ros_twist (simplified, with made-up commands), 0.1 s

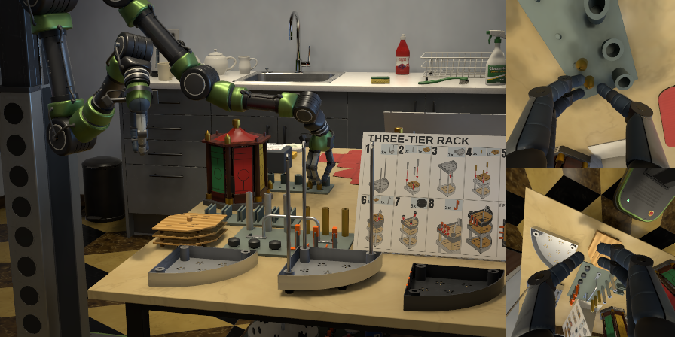R 404 -397 263, 0 0 -100, -49 87 0, 19, tips 0 -18 145, 12 18 147, -12 17 146. L 691 266 42, -3 -5 -100, 51 86 -6, 17, tips 0 18 145, 12 -16 146, -12 -16 147. Base. Camera 1208 -2120 639, -29 93 -22, 96 29 -2

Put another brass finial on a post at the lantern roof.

right_twist: {linear: {x: 0.000, y: 0.000, z: 0.000}, angular: {x: 0.00, y: 0.00, z: 0.00}}
right_gripper: {position: 0.019}
right_thumb: {thumb_x: 0.000, thumb_y: 0.000, thumb_z: 0.000}
right_index: {index_x: 0.000, index_y: 0.000, index_z: 0.000}
right_middle: {middle_x: 0.000, middle_y: 0.000, middle_z: 0.000}
left_twist: {linear: {x: 0.001, y: 0.001, z: -0.019}, angular: {x: 0.00, y: 0.00, z: 0.00}}
left_gripper: {position: 0.015}
left_thumb: {thumb_x: 0.000, thumb_y: -0.020, thumb_z: 0.000}
left_index: {index_x: 0.000, index_y: 0.019, index_z: 0.003}
left_middle: {middle_x: 0.000, middle_y: 0.026, middle_z: -0.002}
cmd_vel: {linear: {x: 0.000, y: 0.000}, angular: {z: 0.00}}
